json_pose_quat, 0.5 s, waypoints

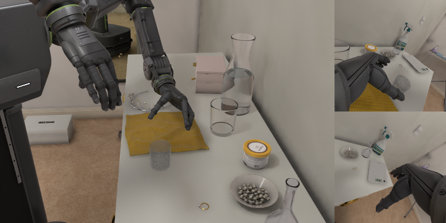R 404 76 296, 0 0 -100, 100 0 0, 81, tips 13 -10 103, 18 89 104, 3 90 105, -11 90 102, -24 88 86. L 330 330 101, 37 -81 -45, -91 -42 0, 81, tips 12 11 103, 18 -89 104, 3 -90 105, -11 -90 102, -23 -86 87. Camera 877 -230 568, -61 62 -49, 71 70 0
{"right": {"position": [0.404, 0.076, 0.296], "rotation": [0.000, -0.707, -0.707, 0.002], "gripper": 0.081, "thumb": [0.013, -0.010, 0.103], "index": [0.018, 0.089, 0.104], "middle": [0.003, 0.090, 0.105], "ring": [-0.011, 0.090, 0.102], "little": [-0.024, 0.088, 0.086]}, "left": {"position": [0.330, 0.330, 0.101], "rotation": [0.284, 0.718, -0.457, 0.441], "gripper": 0.081, "thumb": [0.012, 0.011, 0.103], "index": [0.018, -0.089, 0.104], "middle": [0.003, -0.090, 0.105], "ring": [-0.011, -0.090, 0.102], "little": [-0.023, -0.086, 0.087]}}

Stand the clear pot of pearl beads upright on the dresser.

{"right": {"rotation": [0.000, -0.707, -0.707, 0.001]}, "left": {"position": [0.323, 0.345, 0.117], "rotation": [0.285, 0.717, -0.457, 0.442], "gripper": 0.080, "little": [-0.023, -0.088, 0.086]}}
